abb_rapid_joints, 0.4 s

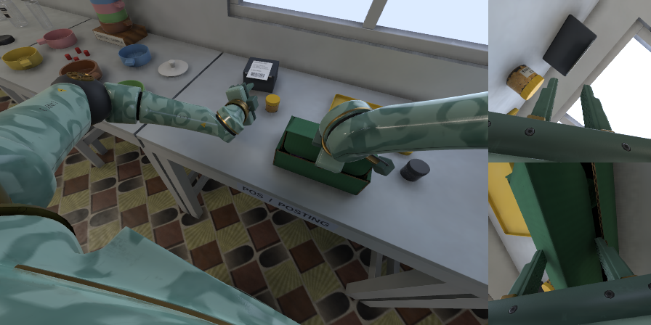R joints 116 9 -122 106 81 -75 40, 533 -17 105, 56 1 -83, -83 0 -56, 67. L joints 77 45 -99 96 1 -71 63, 673 258 90, 97 10 -22, 15 42 89, 33. Torso joints 275. Base. Camera 157 32 499, 52 25 -82, 44 -90 0
T_ROB_R: MoveAbsJ [116.5,8.7,-122.3,106.0,81.1,-74.8,40.3], vmax, fine, tool0;
T_ROB_R: g_MoveTo 67.4;
T_ROB_L: MoveAbsJ [77.4,44.6,-99.4,96.0,1.4,-71.2,62.7], vmax, fine, tool0;
T_ROB_L: g_MoveTo 32.8;
Set_torso [275.4];
Set_base [0.0,0.0,0.0];

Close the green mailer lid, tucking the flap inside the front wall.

T_ROB_R: MoveAbsJ [115.0,10.0,-118.2,97.6,104.5,-72.9,19.3], vmax, fine, tool0;
T_ROB_R: g_MoveTo 78.4;
T_ROB_L: MoveAbsJ [81.3,34.2,-106.1,72.7,-1.4,-65.7,50.2], vmax, fine, tool0;
T_ROB_L: g_MoveTo 35.8;
